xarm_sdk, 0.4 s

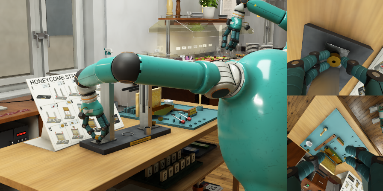R 428 -320 366, 26 15 -95, -90 40 -18, 38, tips 0 -28 145, 12 27 147, -12 27 147. L 421 466 55, 3 -23 -97, 91 41 -7, 18, tips 0 18 145, 12 -17 146, -12 -17 146. Base. Camera -744 1210 480, 75 -63 -19, -64 -77 0
right.set_servo_cartesian([428.5, -320.1, 365.8, -169.1, 14.0, -111.6])
right.set_gripper_position(259)
right.move_thumb(0.0, -28.2, 145.3)
right.move_index(11.5, 27.0, 146.7)
right.move_middle(-11.5, 27.4, 146.8)
left.set_servo_cartesian([421.2, 465.9, 54.7, -176.1, 12.6, 114.9])
left.set_gripper_position(123)
left.move_thumb(0.0, 17.9, 144.9)
left.move_index(11.5, -17.4, 146.1)
left.move_middle(-11.5, -17.4, 146.1)
base.move(0.0, 0.0, 0.0)

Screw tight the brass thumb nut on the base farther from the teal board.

right.set_servo_cartesian([428.0, -320.0, 366.1, -169.1, 14.0, -111.5])
right.move_thumb(0.0, -27.9, 145.2)
right.move_index(11.5, 26.6, 146.6)
right.move_middle(-11.5, 27.7, 146.8)
left.set_servo_cartesian([420.4, 464.2, 55.0, -187.9, 10.8, 60.7])
left.set_gripper_position(24)
left.move_thumb(0.0, 17.0, 144.3)
left.move_index(11.5, -16.4, 146.1)
left.move_middle(-11.5, -16.9, 146.2)
base.move(0.0, -0.1, 0.0)
